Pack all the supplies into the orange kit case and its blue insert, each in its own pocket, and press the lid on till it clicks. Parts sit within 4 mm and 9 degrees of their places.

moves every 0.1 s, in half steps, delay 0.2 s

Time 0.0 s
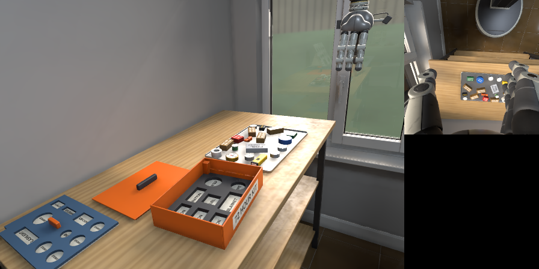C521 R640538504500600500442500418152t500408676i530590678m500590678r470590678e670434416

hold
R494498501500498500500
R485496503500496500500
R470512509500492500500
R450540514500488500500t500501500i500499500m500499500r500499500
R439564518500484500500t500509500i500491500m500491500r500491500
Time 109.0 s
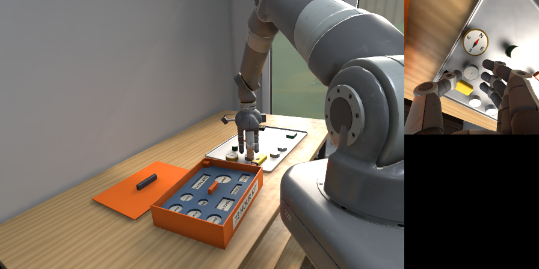C521 R538615486500600500509500600042t500466676i530532678m500532678r470532678e546486408

hold
hold
R498500499t500505500i500495500m500495500r500495500
R498502499
R500502500
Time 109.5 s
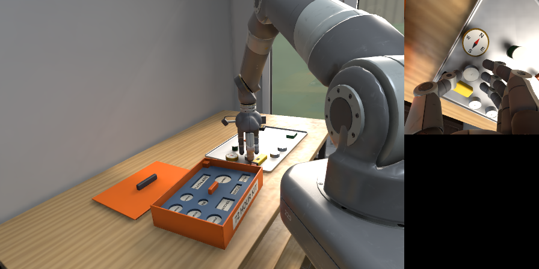C521 R538615486500600500509500600041t500467676i530531678m500531678r470531678e546486408

Rt500504499
Rt500508498i500498499m500496499r500497499
R501498498t500509497i500497499m500495498r500496499
R500484497t500506498r500498499
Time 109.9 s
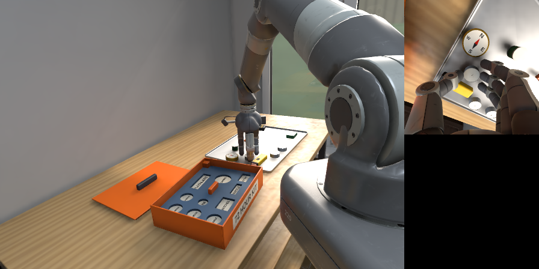C521 R538616486500600500509500600034t500471675i530527678m500528678r470527678e546486408

R498468496t500505499i500498500m500493499r500498500
R492448481500498500500t500503500r500499500e508456478
R486436460499494502500e505438465
R478438438499490502500m500494498e495426455
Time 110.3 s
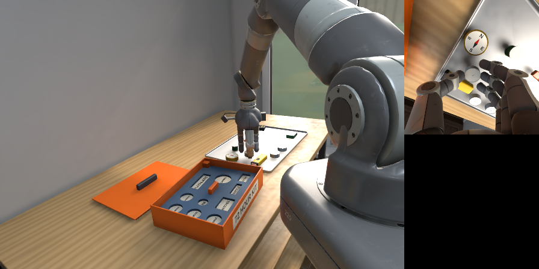C521 R538609484500600500509500600034t500473675i530524677m500529679r470524677e546481405

R469450418498488499500t500502500i500501501m500495499r500501501e490426448
R465468410498488499500t500501500m500496499
R464480404497486500500i500501500r500501500
R463488403496486499500t500501500i500501500r500501500
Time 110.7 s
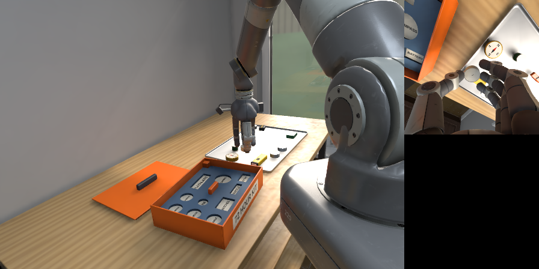C521 R531598468500600501500499600034t500471676i530525678m500529679r470525678e545464394

R464494404496486499500m500497499
R463496403497486500500
R465496403497486500500i500501500r500501500
R464496401497486500500t500501499
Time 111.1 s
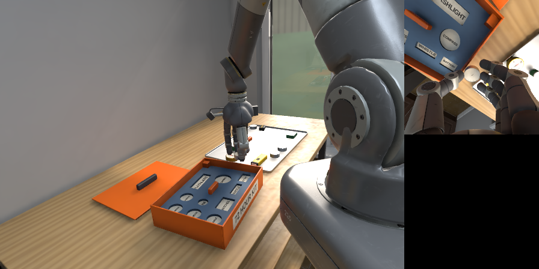C521 R523596446500600499489501599035t500471676i530526678m500529678r470525678e541454383

R463496403498486499500
R463496403498486499500
R464496401496486499500m500497499e493474458
R465496403496486499500t500504499i500499500m500496499r500499500e494476459
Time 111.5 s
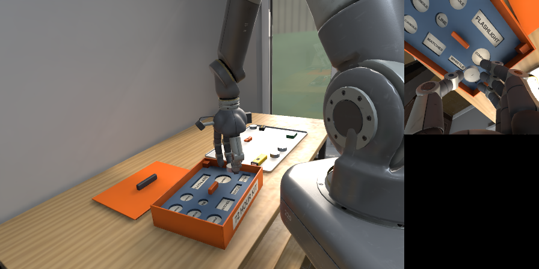C521 R514595425501600499478501598035t500470676i530526678m500528678r470526678e538446372

R464496404497486500500
R464498404497488500500t500505499m500496499
R465500407497488500500t500504499i500499500r500499500
R469502418498488499500
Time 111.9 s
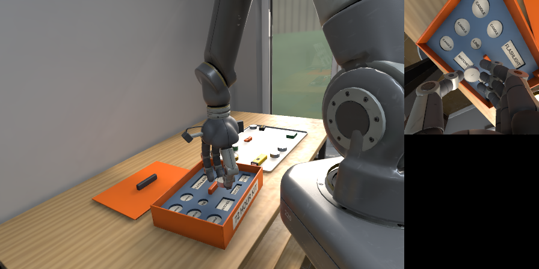C521 R506595403501600498468502595034t500471676i530525678m500528678r470525678e535441362

R476504431498490499500t500502500
R482508452497492500500i500501500m500497500
R488510470r500501500
R494508485t500502499
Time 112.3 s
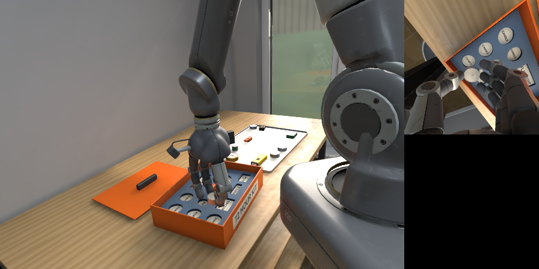C521 R500596388502600497461503592034t500471676i530525678m500529678r470524678e532439356

hold
Rt500501500
hold
hold
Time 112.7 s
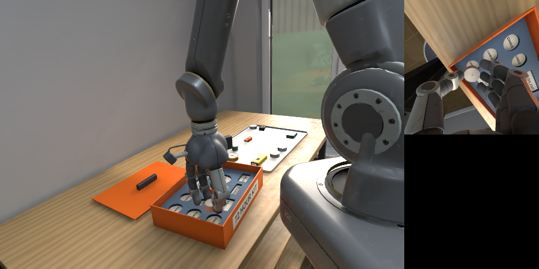C521 R499597386502600497460504592035t500471676i530526678m500529679r470525678e531440356

hold
hold
R499514502r500501500
R499528502500498500500i500501500
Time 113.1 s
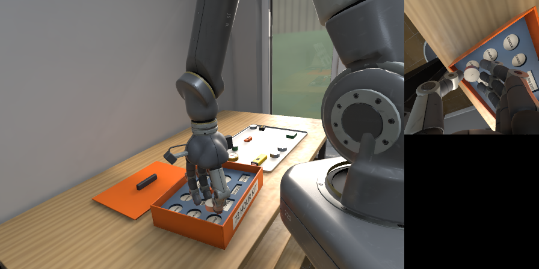C521 R499597386501600496460504592035t500470676i530526678m500528679r470525678e531440357

R499534502m500498499
R502534501
R503526500
R500516500m500497499
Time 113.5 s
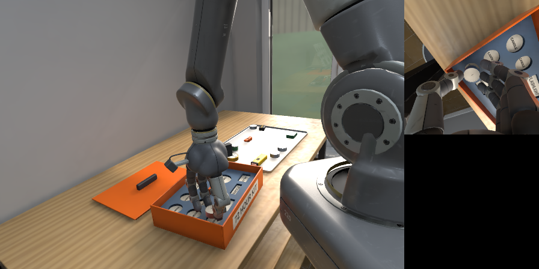C521 R499604386502600496459504591035t500470676i530527678m500528678r470526678e526444362

R498508499t500502499i500499500r500499500
hold
R500500500502500501500
hold
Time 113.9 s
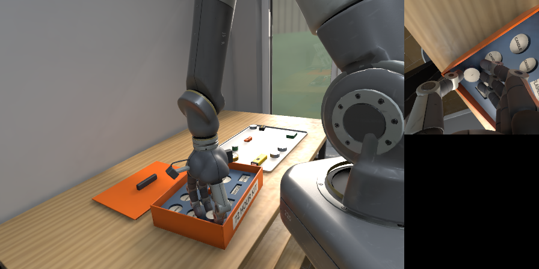C521 R499606386502600496460504591035t500470676i530526678m500528678r470526678e525445364

Rt500503499
hold
Rt500502500
Rt500501500m500499500
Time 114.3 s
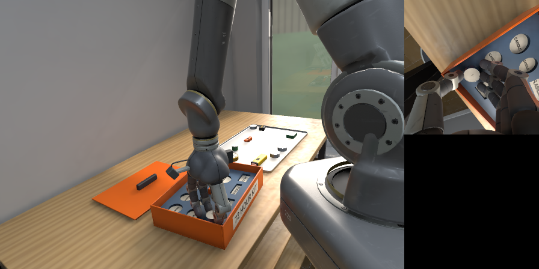C521 R499606386501600497460503591034t500471676i530526678m500528678r470525678e525445364

Rt500499500i500501500m500501500r500501500
Rt500498500i500503500m500502500r500503500
Rt500496500i500504500m500503500r500504500
Rt500495500i500504500m500504500r500504500
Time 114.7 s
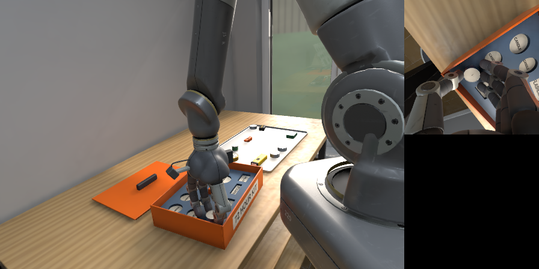C521 R499606386501600497460503591037t500469676i530527678m500530678r470526678e525445364

Rt500497500i500504500m500502500r500505500
hold
R502498501
R502486504
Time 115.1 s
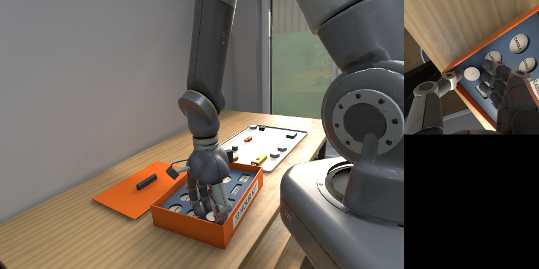C521 R499606386501600497460503591044t500466676i530532678m500533678r470532678e525445364

R506472512500498500500
R520464536500494500500
R531462564500490500500t500505500i500496500m500495500r500496500
R541470582500488500500m500494500r500495500
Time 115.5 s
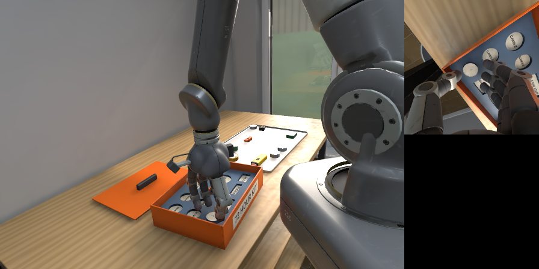C521 R501601390501600497457503590044t500466676i530532678m500533678r470533678e530442362

R545480593500486500500i500496500e542506531
R547490595501486498500t500504499m500498499r500499500e537514540
R549496596503486500500t500501500r500499500
R547498595502486501500
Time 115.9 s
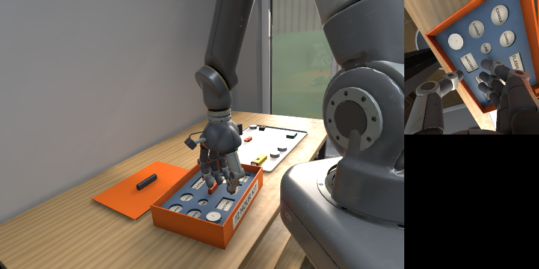C521 R511596410501600498448503586033t500470676i530528678m500527678r470528678e539443367

R549498596500486500500
R549498596503484500500
R549500596503484500500m500500501
R549498596502486501500
